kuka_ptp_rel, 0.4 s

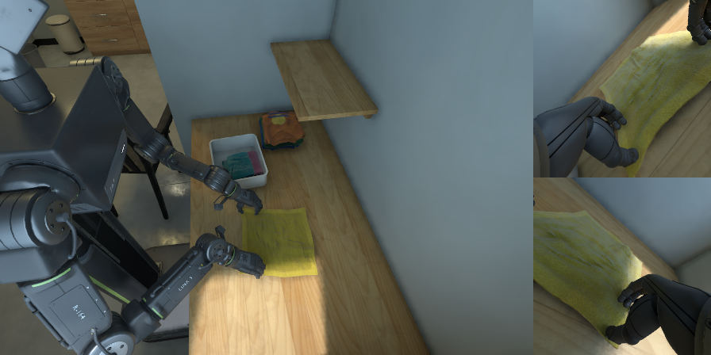R joints 2 30 -41 109 -8 -69 60, 416 -157 14, 1 0 -100, 99 -16 1, 39, tips 13 14 105, 18 65 105, 3 65 105, -10 64 102, -23 65 92. L joints 3 13 -38 102 -8 -64 34, 432 51 14, 0 -1 -100, -99 15 0, 39, tips 13 -14 104, 18 -65 105, 4 -65 105, -10 -65 102, -23 -67 92. Torso joints 811. Base. Camera 417 -461 864, 9 62 -78, 99 -13 2

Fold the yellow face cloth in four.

R: PTP_REL {A1 0.83, A2 -0.29, A3 0.19, A4 -0.94, A5 0.63, A6 0.26, A7 -0.51}
R: GRIP(24.0)
R: SET_thumb({thumb_x -0.1, thumb_y 4.0, thumb_z 0.1})
R: SET_index({index_x 0.0, index_y -4.9, index_z 0.0})
R: SET_middle({middle_x 0.0, middle_y -3.8, middle_z -0.1})
R: SET_ring({ring_x 0.0, ring_y -6.9, ring_z 0.0})
R: SET_little({little_x -0.1, little_y -6.3, little_z 0.0})
L: PTP_REL {A1 0.87, A2 -0.37, A3 0.15, A4 -1.10, A5 0.42, A6 0.23, A7 -0.29}
L: GRIP(26.3)
L: SET_thumb({thumb_x -0.2, thumb_y -2.6, thumb_z 0.1})
L: SET_index({index_x -0.1, index_y 4.0, index_z 0.1})
L: SET_middle({middle_x 0.0, middle_y 4.4, middle_z 0.4})
L: SET_ring({ring_x 0.0, ring_y 6.0, ring_z 0.0})
L: SET_little({little_x -0.1, little_y 4.7, little_z 0.0})
